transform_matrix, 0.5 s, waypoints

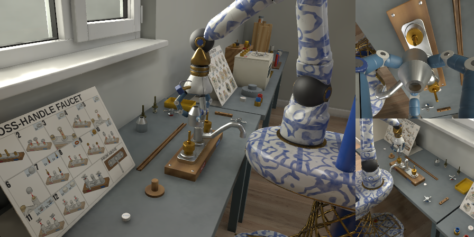R 399 127 180, 1 0 -100, 63 -77 1, 43, tips 0 -29 133, 26 14 133, -26 14 132. Base. Camera 127 1008 556, 33 -86 -38, -93 -37 5
matrix: 0.773 0.634 0.011 0.399 0.634 -0.773 -0.001 0.127 0.008 0.007 -1.000 0.180; gripper: 0.043; thumb: 0.000 -0.029 0.133; index: 0.026 0.014 0.133; middle: -0.026 0.014 0.132
base: 0.000 0.000 0.000

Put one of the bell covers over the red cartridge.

matrix: 0.780 0.625 0.006 0.406 0.625 -0.780 -0.004 0.145 0.002 0.007 -1.000 0.168; gripper: 0.028; thumb: 0.000 -0.023 0.130; index: 0.016 0.009 0.127; middle: -0.016 0.009 0.127
